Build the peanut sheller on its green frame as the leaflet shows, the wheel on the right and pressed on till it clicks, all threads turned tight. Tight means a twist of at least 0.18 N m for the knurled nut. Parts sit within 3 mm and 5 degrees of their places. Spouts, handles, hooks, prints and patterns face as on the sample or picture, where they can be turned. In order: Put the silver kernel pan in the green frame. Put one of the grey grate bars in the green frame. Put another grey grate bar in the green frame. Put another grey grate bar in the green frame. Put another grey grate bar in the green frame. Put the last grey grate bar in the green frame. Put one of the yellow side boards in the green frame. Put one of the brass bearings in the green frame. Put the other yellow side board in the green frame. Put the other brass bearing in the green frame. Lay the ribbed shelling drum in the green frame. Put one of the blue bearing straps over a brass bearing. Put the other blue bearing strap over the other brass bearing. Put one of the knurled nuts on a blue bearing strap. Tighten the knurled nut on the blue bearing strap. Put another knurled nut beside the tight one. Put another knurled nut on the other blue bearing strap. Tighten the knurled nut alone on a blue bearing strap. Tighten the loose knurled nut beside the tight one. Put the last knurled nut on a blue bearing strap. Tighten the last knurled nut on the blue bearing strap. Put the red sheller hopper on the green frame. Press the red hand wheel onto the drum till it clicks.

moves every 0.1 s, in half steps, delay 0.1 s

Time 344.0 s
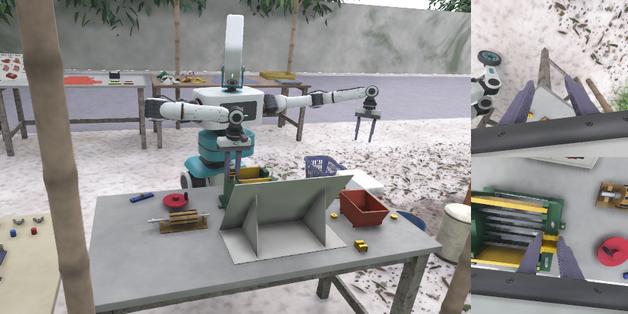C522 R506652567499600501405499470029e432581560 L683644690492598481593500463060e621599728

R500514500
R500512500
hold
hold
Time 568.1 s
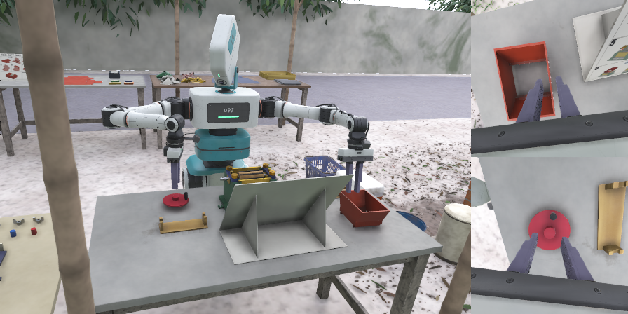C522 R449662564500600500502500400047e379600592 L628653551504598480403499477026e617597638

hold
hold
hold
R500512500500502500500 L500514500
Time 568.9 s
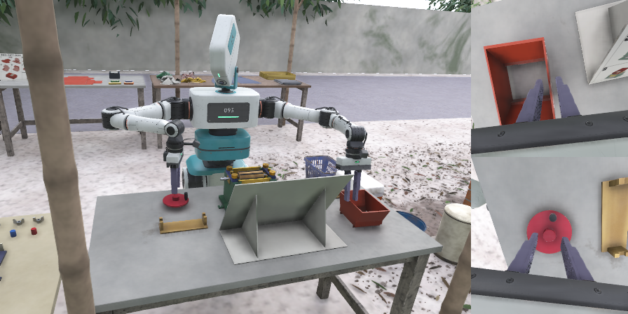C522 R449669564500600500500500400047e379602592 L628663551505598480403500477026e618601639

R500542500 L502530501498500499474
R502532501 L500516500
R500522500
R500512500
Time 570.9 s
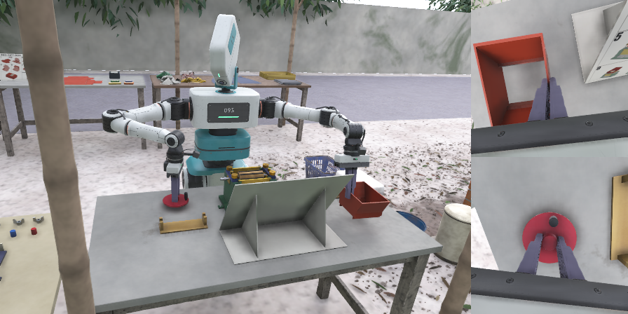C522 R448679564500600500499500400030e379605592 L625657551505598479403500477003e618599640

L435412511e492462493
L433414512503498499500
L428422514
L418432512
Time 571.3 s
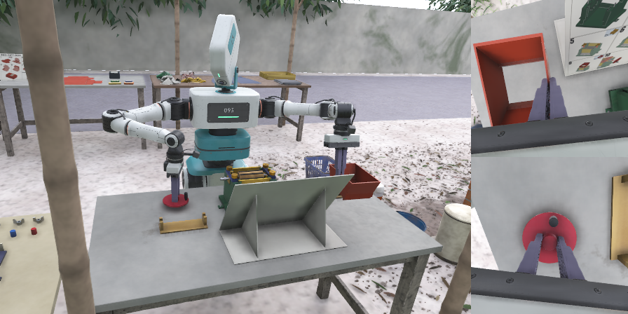C522 R448679564500600500499500400030e379605592 L611637553506598481403501476003e616591638

L410448516503500499500
L401464516503498499500
L396474517503498499500e477478478
L396476517503498499500e470472473
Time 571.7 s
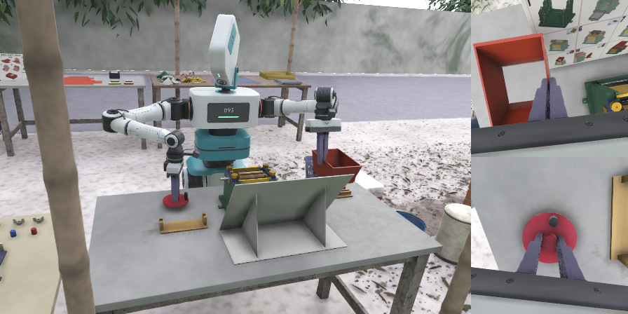C522 R448679564500600500499500400030e379605592 L591625556507598482403502475003e612585634

L396476517
L394480518e462466472
L394482518503498499500e455458473
L396484519e450464469
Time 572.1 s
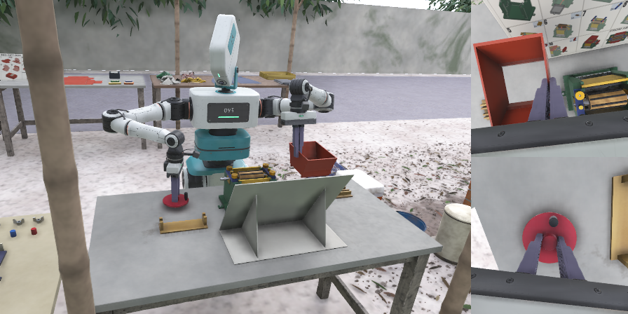C522 R448679564500600500499500400030e379605592 L567620560508598483404503474003e605579628

L394488518503498499500e445474465
L394492518e439480463
L394494518501500498500e435470470
L394496518503498499500e429460478
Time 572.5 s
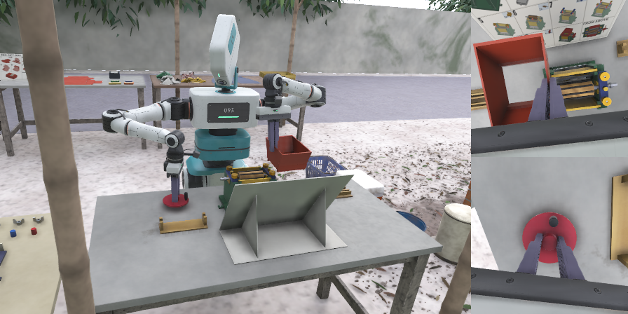C522 R448679564500600500499500400030e379605592 L544618564509598485404505472003e593572620

L394496518e423468476
L398500517e424484474
L415512513500500500500e437494479
L440526510501498498500
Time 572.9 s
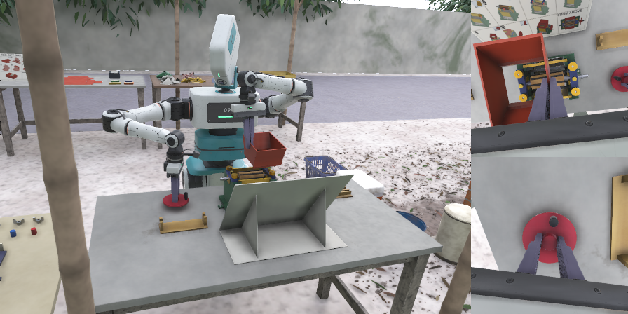C522 R448679564500600500499500400030e379605592 L520617567510599486404506471003e576566614

L470530505
L491528501
L500518500
hold
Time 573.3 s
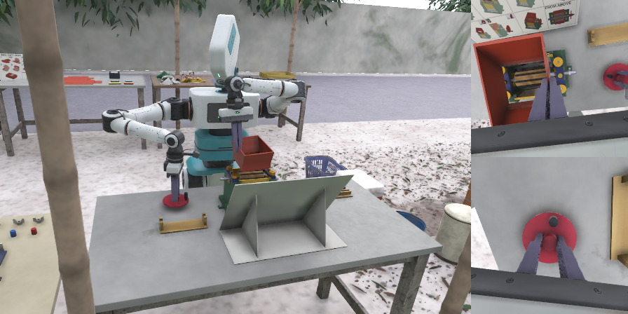C522 R448679564500600500499500400030e379605592 L511623568511598486405507470003e570567611

hold
hold
L503508499
L503518499
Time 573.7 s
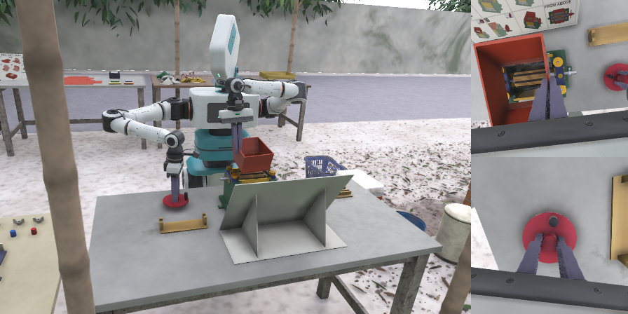C522 R448679564500600500499500400030e379605592 L512624568511598486405506470003e571568611

L502524501498502499500
L500526500
L500520500500500500500
L500512500
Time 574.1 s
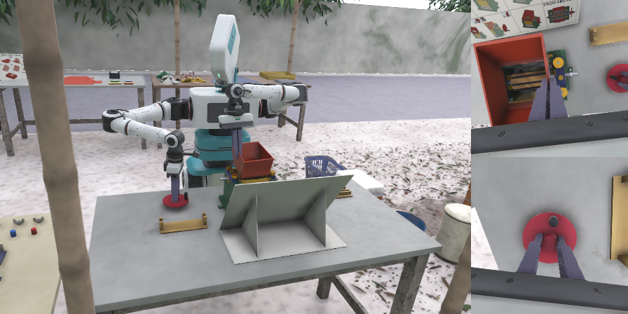C522 R448679564500600500499500400030e379605592 L512630568511598486405506471003e572570611

L501504496
L501502492
L499504497494500498500
L498506506491500496500
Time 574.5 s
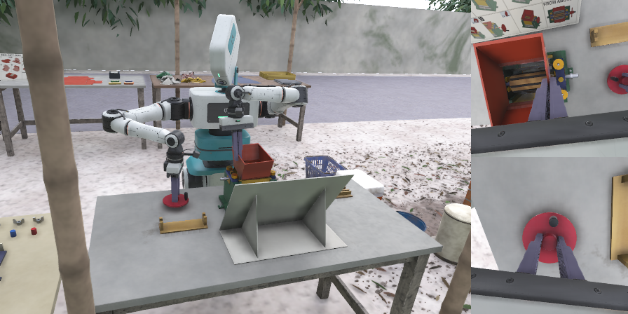C522 R448679564500600500499500400030e379605592 L512631567511598486405506471003e572571610

L494504504493500497500e500488506
L491502501498500499500
L496500500499500504500
L504502501496500509500
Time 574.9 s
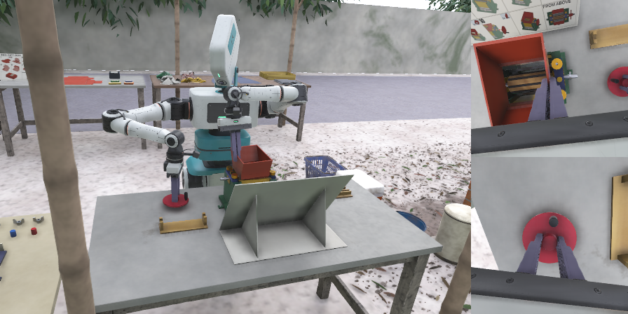C522 R448679564500600500499500400030e379605592 L511632568512597481405506470003e571570611

L506506502496500509500
L504508501500500506500
L501506503
hold
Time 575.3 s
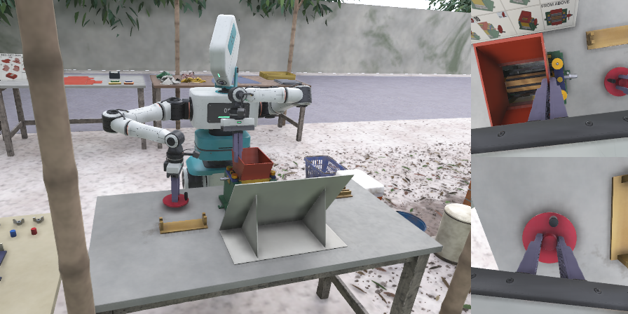C522 R448679564500600500499500400030e379605592 L512633568506598479405500470003e576571612

hold
R500484500 L500502500498500499517
R500468500501504498500
R507460499503520493500
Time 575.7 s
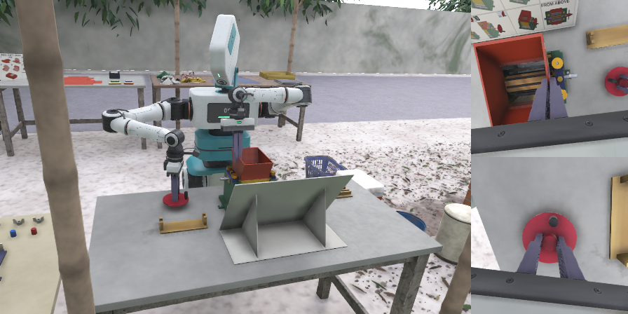C522 R449676564500600500499500400030e379605592 L512633569506598479405500470007e577571612

R516460498506536485500 L500502500500500500500
R523466496510548480500
R526472495513556477500
R525478497518558477500
